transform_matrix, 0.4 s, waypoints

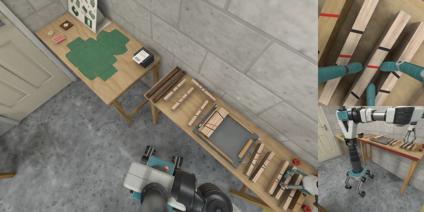R 256 -681 861, 0 0 -100, 42 91 0, 35, tips 0 -24 200, 21 12 200, -21 12 199. Base. Head 20 69. Camera 104 6 1785, 34 13 -93, 34 -94 -1
matrix: -0.908 0.418 0.001 0.256 0.418 0.908 -0.002 -0.681 -0.002 -0.001 -1.000 0.861; gripper: 0.035; thumb: 0.000 -0.024 0.200; index: 0.021 0.012 0.200; middle: -0.021 0.012 0.199
base: 0.000 0.000 0.000
head: 0.342 1.196

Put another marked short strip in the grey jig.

matrix: -0.908 0.418 0.005 0.256 0.418 0.908 0.001 -0.681 -0.004 0.003 -1.000 0.861; gripper: 0.012; thumb: 0.000 -0.001 0.196; index: 0.017 0.010 0.200; middle: -0.017 0.010 0.199
